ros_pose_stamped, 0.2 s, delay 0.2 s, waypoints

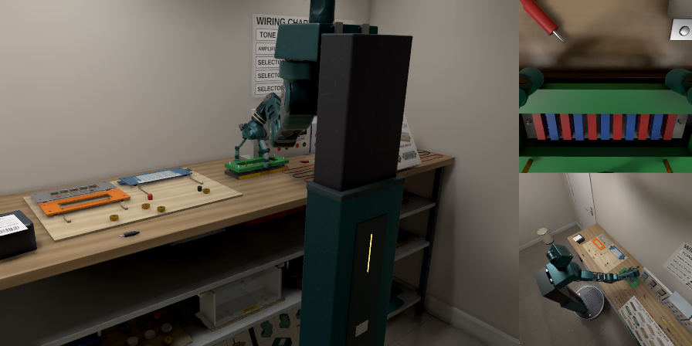R 591 -227 46, 0 0 -100, -50 -86 0, 126, tips 0 -70 154, 59 34 154, -67 39 152. Base. Camera -742 779 503, 76 -59 -29, -61 -79 2
pose: {position: {x: 0.5908, y: -0.2274, z: 0.0461}, orientation: {x: -0.965, y: 0.260, z: -0.002, w: 0.000}}
gripper: {position: 0.1264}
thumb: {thumb_x: 0.0000, thumb_y: -0.0697, thumb_z: 0.1543}
index: {index_x: 0.0585, index_y: 0.0338, index_z: 0.1539}
middle: {middle_x: -0.0669, middle_y: 0.0386, middle_z: 0.1522}
base: {forward: 0.0000, left: 0.0000, turn_left: 0.000}

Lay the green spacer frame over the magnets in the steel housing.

pose: {position: {x: 0.5908, y: -0.2272, z: 0.0368}, orientation: {x: -0.964, y: 0.265, z: 0.002, w: -0.002}}
gripper: {position: 0.1129}
thumb: {thumb_x: 0.0000, thumb_y: -0.0642, thumb_z: 0.1557}
index: {index_x: 0.0478, index_y: 0.0273, index_z: 0.1552}
middle: {middle_x: -0.0484, middle_y: 0.0273, middle_z: 0.1556}
